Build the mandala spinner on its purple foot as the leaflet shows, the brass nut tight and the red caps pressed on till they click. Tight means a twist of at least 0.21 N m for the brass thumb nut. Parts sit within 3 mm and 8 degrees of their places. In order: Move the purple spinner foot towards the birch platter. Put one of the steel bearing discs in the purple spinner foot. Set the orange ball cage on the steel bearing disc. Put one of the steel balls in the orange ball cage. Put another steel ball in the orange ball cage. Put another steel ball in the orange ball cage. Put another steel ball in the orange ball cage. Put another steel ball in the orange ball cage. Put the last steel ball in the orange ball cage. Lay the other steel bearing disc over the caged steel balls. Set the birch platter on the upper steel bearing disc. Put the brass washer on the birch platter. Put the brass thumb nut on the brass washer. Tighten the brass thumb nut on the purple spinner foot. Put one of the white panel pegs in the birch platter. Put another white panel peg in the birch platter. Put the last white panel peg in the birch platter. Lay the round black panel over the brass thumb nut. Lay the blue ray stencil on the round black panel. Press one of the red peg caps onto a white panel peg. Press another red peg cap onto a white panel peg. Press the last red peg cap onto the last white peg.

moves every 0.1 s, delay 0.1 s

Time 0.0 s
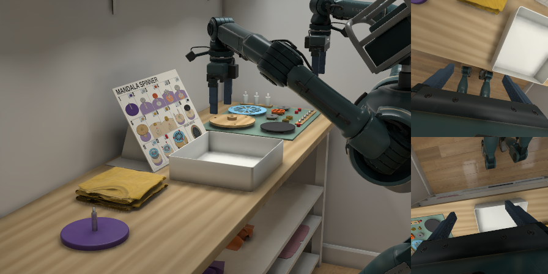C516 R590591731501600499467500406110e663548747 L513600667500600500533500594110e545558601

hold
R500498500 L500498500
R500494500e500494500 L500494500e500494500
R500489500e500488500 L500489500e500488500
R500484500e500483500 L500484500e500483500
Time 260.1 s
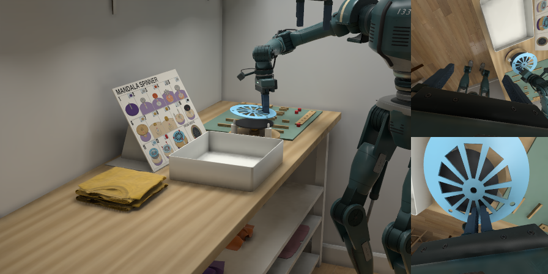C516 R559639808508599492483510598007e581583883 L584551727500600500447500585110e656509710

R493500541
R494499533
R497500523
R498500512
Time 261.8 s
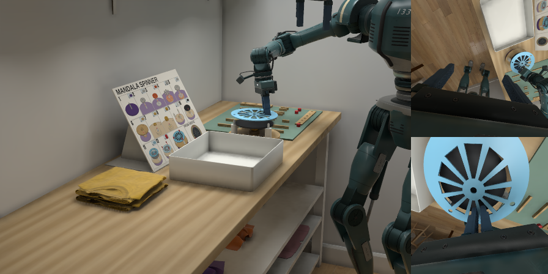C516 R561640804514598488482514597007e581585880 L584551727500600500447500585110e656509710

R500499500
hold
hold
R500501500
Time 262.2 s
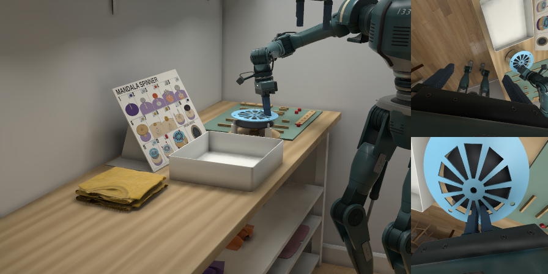C516 R561640802514598488483515597007e580585879 L584551727500600500447500585110e656509710

hold
R500503501
R500504500
R500506500
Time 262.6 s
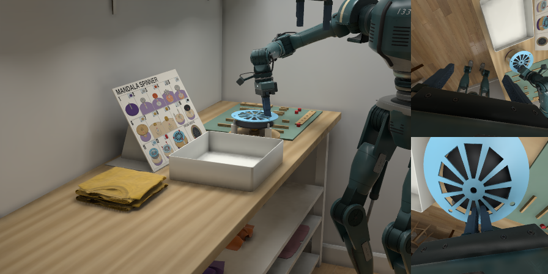C516 R561641803514598488483515597007e581585879 L584551727500600500447500585110e656509710

R500507500
R500505500
R500502500
hold
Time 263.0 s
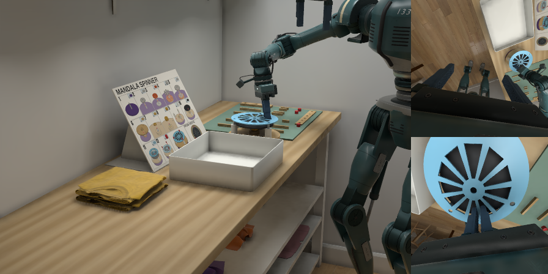C516 R561644802514598488483515597007e581586879 L584551727500600500447500585110e656509710

hold
R500503500
R500506500
hold
hold
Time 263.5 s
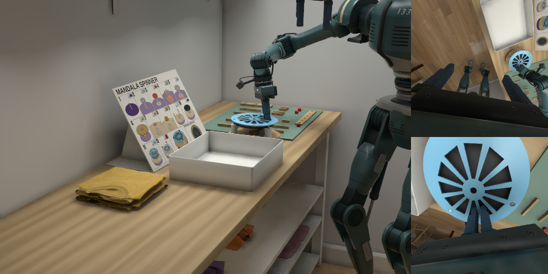C516 R561645803514598488483514597007e581587879 L584551727500600500447500585110e656509710

R500501500
hold
R500501500500500500510
R500501500500500500505
hold
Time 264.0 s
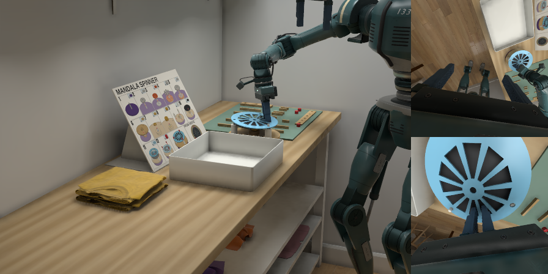C516 R561645803514598488483514598016e581587879 L584551727500600500447500585110e656509710

R500500500
hold
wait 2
R501500500
hold
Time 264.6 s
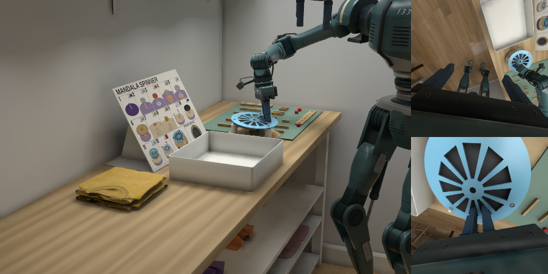C516 R561645803514598488483514597012e581587879 L584551727500600500447500585110e656509710

R501500500
hold
R501500500
hold
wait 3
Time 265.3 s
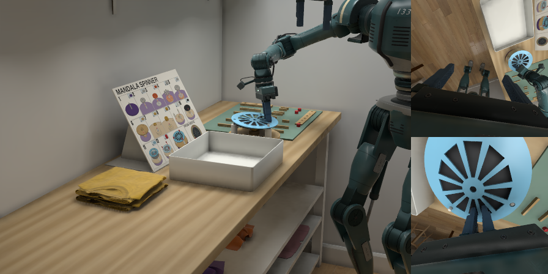C516 R561645803514598488483514597012e581587879 L584551727500600500447500585110e656509710

hold
R500493500
R499487500
R492487499502500502500
R484493499504499505500
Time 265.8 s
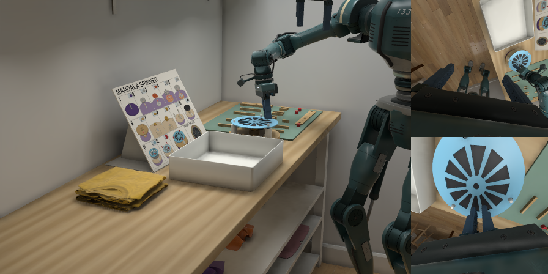C516 R561642803514598488483514598012e581586879 L584551727500600500447500585110e656509710

R479498498506499507500
R478500498506500507500
R479500498505500506500
R482502499505500506500
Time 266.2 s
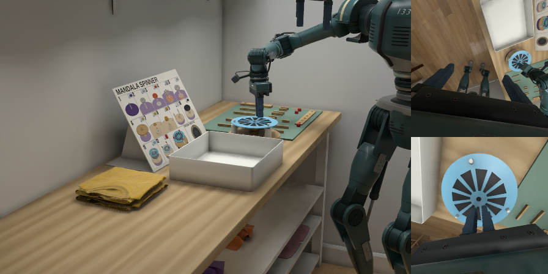C516 R553641802505600495481506598012e578585874 L584551727500600500447500585110e656509710

R490505499
R496507500
R499506500
R500505500
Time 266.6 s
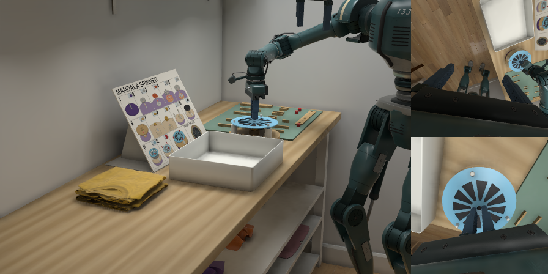C516 R548643801500600500481500598012e577586871 L584551727500600500447500585110e656509710

R501504500
R500504500
R500504500
R500504500
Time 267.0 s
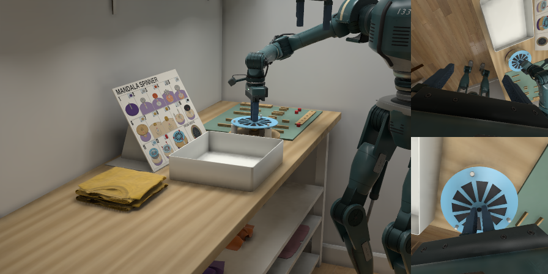C516 R548645801500600500481500598012e577586871 L584551727500600500447500585110e656509710

R500503500
hold
hold
hold
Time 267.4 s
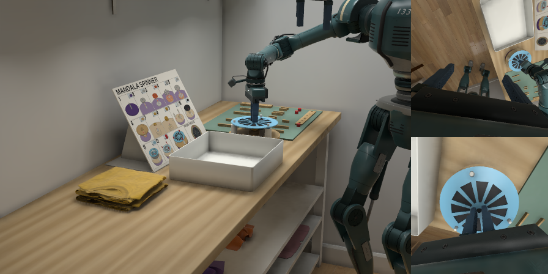C516 R548645801500600500481500598012e578587871 L584551727500600500447500585110e656509710

R501489500500499500500
R502478502
R508477510500497500500
R516485520500494500500
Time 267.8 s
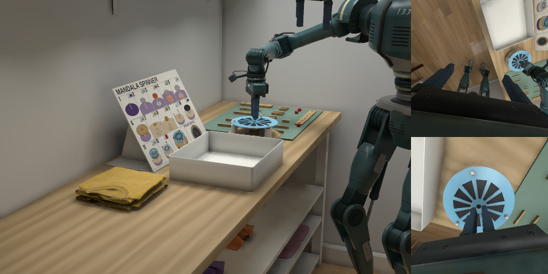C516 R549640802500600499480501598012e577585872 L584551727500600500447500585110e656509710

R525496531500492500500
R531505538500491500500
R533511541501491500500
R532513540501490500500
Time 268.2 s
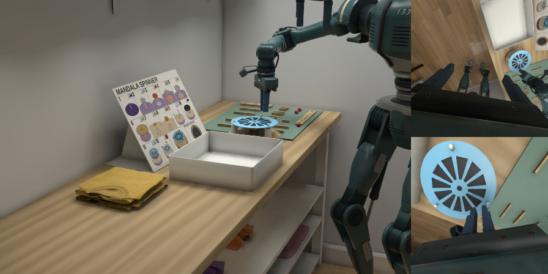C516 R560639816500600499468500595012e582581886 L584551727500600500447500585110e656509710

R532514540500490500500
R533514541500490500500
R533514541501491499500
R532514540501491499500
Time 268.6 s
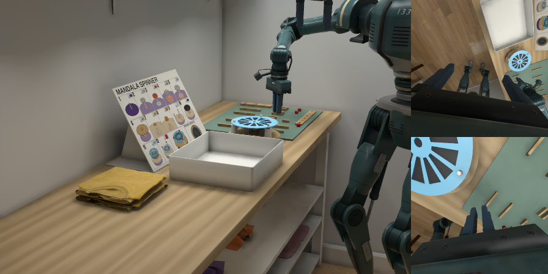C516 R574645833499600500455500589012e592571902 L584551727500600500447500585110e656509710

R533515540500490500500
R533514541500490500500
R532514541500490500500
R531514539500491500500
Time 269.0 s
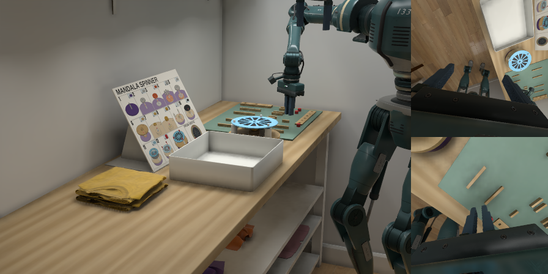C516 R587650848500600500444500583012e601556912 L584551727500600500447500585110e656509710

R525512531501493499500
R518509522501495499500e507488503
R509505511500497500500e505496502
hold
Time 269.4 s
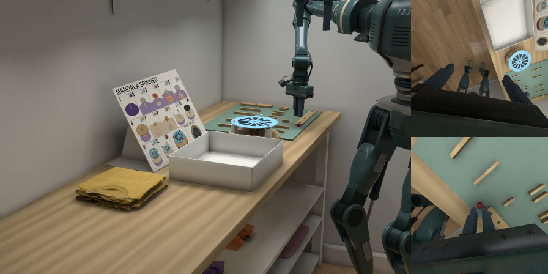C516 R598655862500600500436500577012e606546914 L584551727500600500447500585110e656509710

R500501500
hold
R500500500500500500519
hold
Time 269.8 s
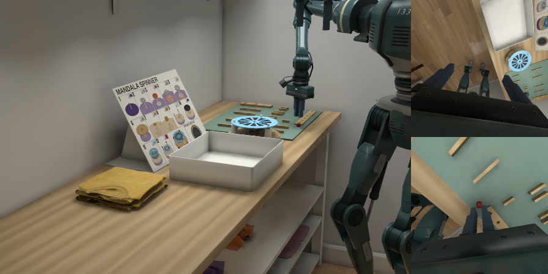C516 R598655862500600500435500576012e606546914 L584551727500600500447500585110e656509710

hold
hold
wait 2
R500501500
R500508500
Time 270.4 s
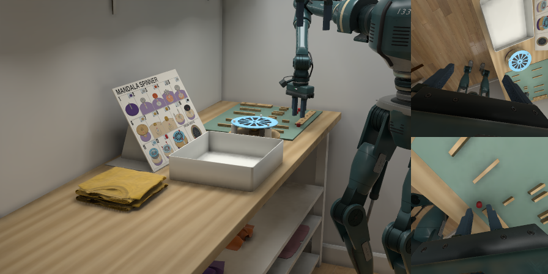C516 R598655862500600500435500576031e606546914 L584551727500600500447500585110e656509710

R501515499501501499500
R501518499
R500517500
R500514500
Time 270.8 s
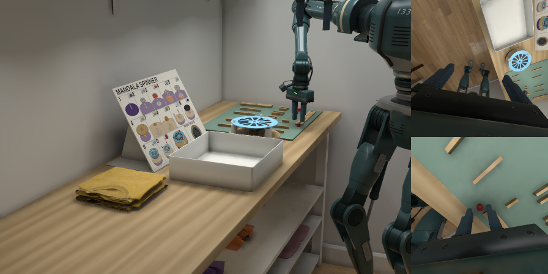C516 R598660862501600501436500576031e604551914 L584551727500600500447500585110e656509710

R500512500
R500507500
hold
hold
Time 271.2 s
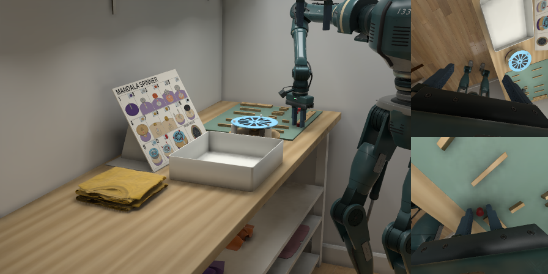C516 R598665862501600500436500576031e603555913 L584551727500600500447500585110e656509710

R500500500500500500469
hold
hold
hold
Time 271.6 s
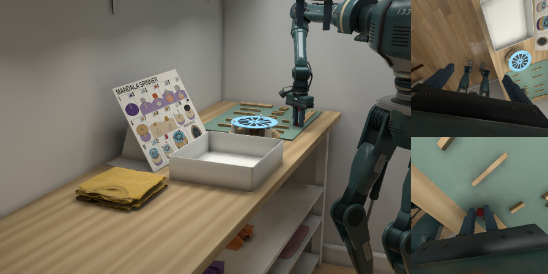C516 R598665862501600500436500576016e603555913 L584551727500600500447500585110e656509710

hold
hold
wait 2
R500488499
R498476497
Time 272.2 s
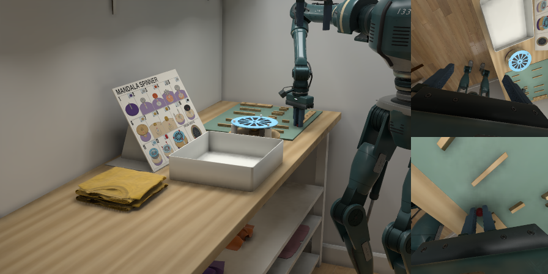C516 R599665862501600500436500576015e603555913 L584551727500600500447500585110e656509710

R493470485
R487472471
R482478461
R479482456
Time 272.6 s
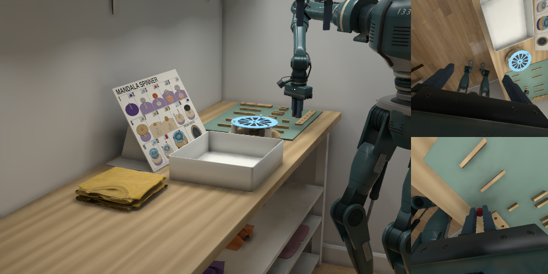C516 R594653854500600501435500576015e604552913 L584551727500600500447500585110e656509710

R478485453
R477487452
R477488452499501500500
R477487452
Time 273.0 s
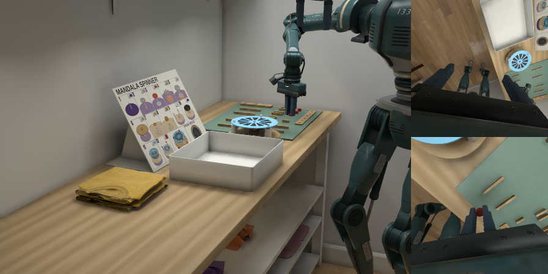C516 R585647834501600501435500576015e596567906 L584551727500600500447500585110e656509710

R477487452
R477488452e475525457
R477488452
R477488452
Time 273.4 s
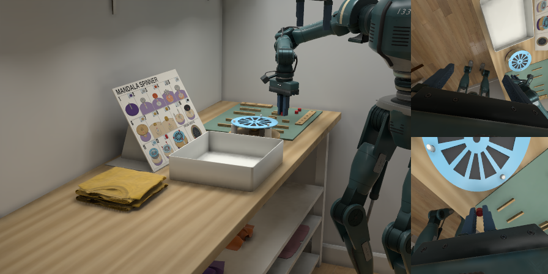C516 R575642814500600500436500576015e585580891 L584551727500600500447500585110e656509710

R478490453
R478492454500500500500
R482497463
R488501474
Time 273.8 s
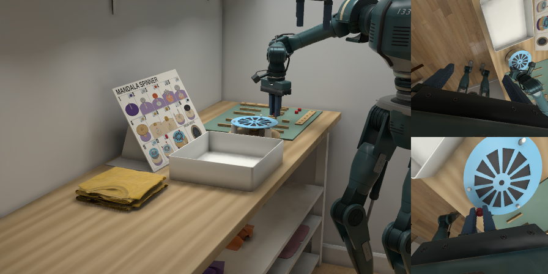C516 R566638796501600501436500576015e577586870 L584551727500600500447500585110e656509710

R494503487
hold
hold
R500500500
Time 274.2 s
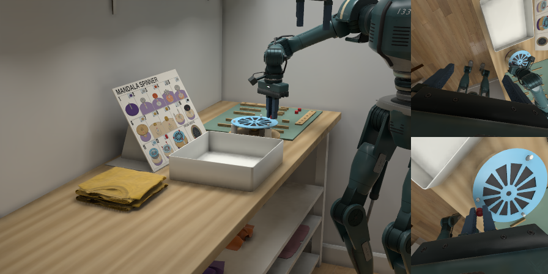C516 R563639789500600501435500576015e576587863 L584551727500600500447500585110e656509710

hold
R497500497
R494501495
R493503495
R493504495
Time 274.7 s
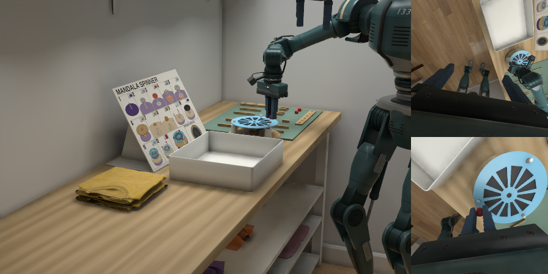C516 R562639788500600501435500576015e575587862 L584551727500600500447500585110e656509710

R495507496
R497509497
R499509499
R500508500
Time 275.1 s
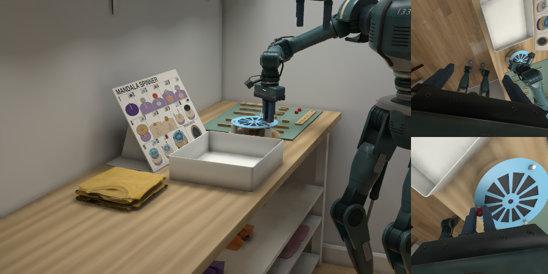C516 R560642786500600501435500576015e575588859 L584551727500600500447500585110e656509710

R500508500
R500507500
R500504500
hold
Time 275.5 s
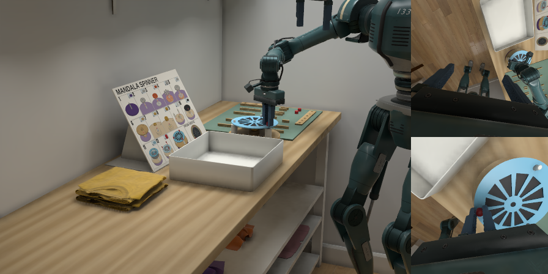C516 R559645786500600500436500576015e576589859 L584551727500600500447500585110e656509710

hold
R500505501
R500508501
R500511501
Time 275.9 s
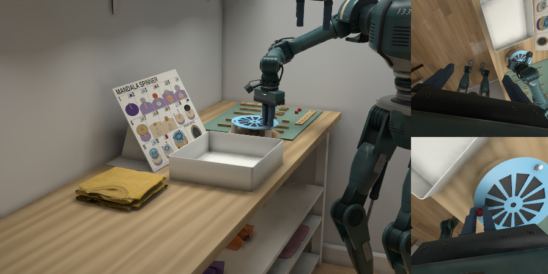C516 R560645786500600500435500576015e576589859 L584551727500600500447500585110e656509710

R499514502
R499514502
hold
R500514503
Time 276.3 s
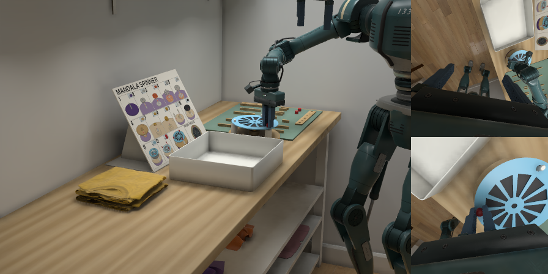C516 R560646785500600500436500576015e576590859 L585551727500600500447500585110e656509710

hold
R500510503
R500506503
R500502503
R500499503
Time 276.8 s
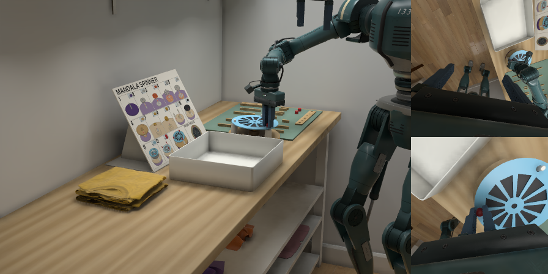C516 R560646785500600500436500576015e576590859 L585551727500600500447500585110e656509710

R500497502
R500495501
hold
hold
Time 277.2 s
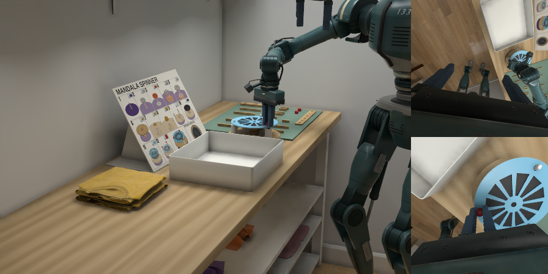C516 R559645786500600500435500576015e576589860 L584551727500600500447500585110e656509710

hold
R500501500
R500503500
R500503500
